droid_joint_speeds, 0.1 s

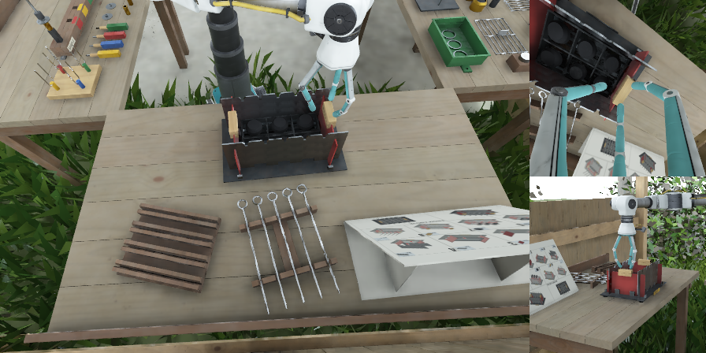R joints 87 2 -86 50 -95 90 154, 626 107 163, 0 1 -100, 27 96 1, 53, tips 0 -31 200, 30 21 203, -23 20 202. Torso joints 392. Base. Camera 1012 -189 697, -43 13 -89, 36 93 -4

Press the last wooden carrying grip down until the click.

[0.00, 0.01, 0.00, 0.01, 0.00, 0.00, 0.00, 0.71, 0.000, 0.000, 0.000, -0.015, -0.013, -0.008, -0.020, -0.017, -0.004, 0.001, 0.000, 0.000, 0.00]
